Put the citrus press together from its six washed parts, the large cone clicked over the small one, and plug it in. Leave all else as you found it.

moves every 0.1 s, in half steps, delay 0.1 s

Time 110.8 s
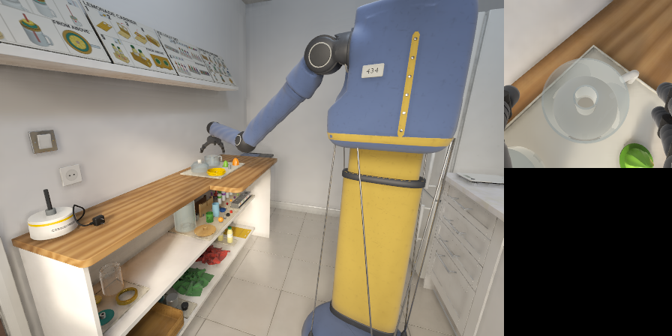C515 R420590716479577561594500533152t500411676i515588678m485588679e493546563

hold
R498518504
R497540507
R498552510
R497550512
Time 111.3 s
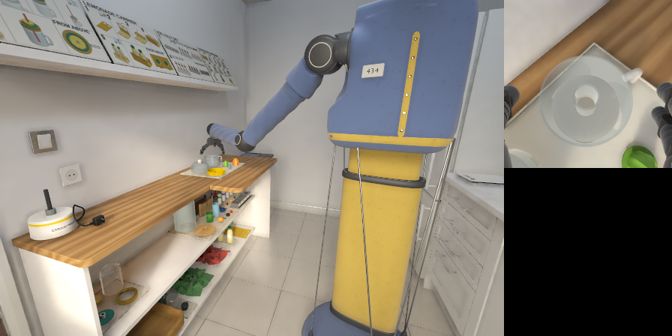C515 R419596717479577560594500533152t500411676i515588678m485588679e492545564

R498542510
R498534505
R498524504
R499520502
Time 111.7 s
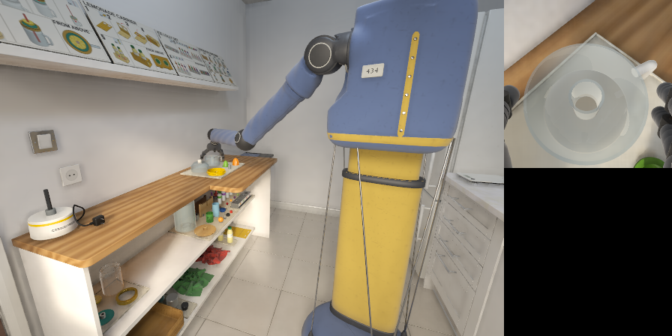C515 R418606719479577560594500533152t500411676i515588678m485588679e492543566

R500508500
hold
hold
hold
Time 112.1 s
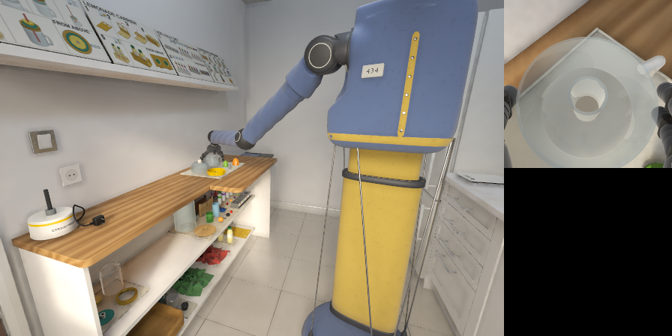C515 R418608720479577561594500533152t500411676i515588678m485588679e492543567

R503496499
hold
Rt500506501i500496500m500496500
R502496496
Ri500496499m500496499
Rt500503499i500496499m500497499
